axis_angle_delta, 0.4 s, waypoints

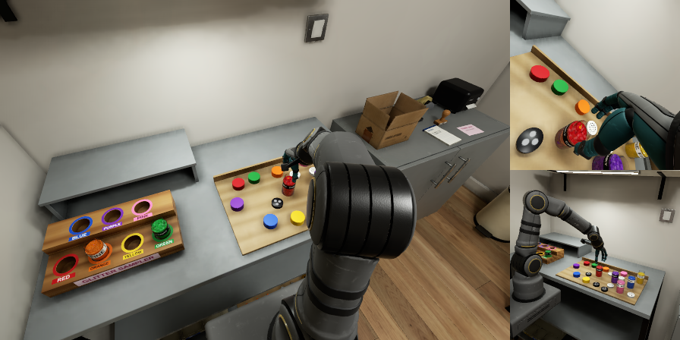R 447 -169 961, -1 0 -100, 99 -15 -1, 55, tips 13 6 105, 18 73 106, 3 73 106. Base. Camera 14 128 1485, 65 -27 -71, -38 -93 0

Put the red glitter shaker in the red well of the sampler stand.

position: 0.1 0.0 -3.0; gripper: 5.5; thumb: 0.0 -0.1 0.0; index: 0.0 0.0 0.0; middle: 0.0 -0.1 0.0
base: 0.0 0.0 0.0
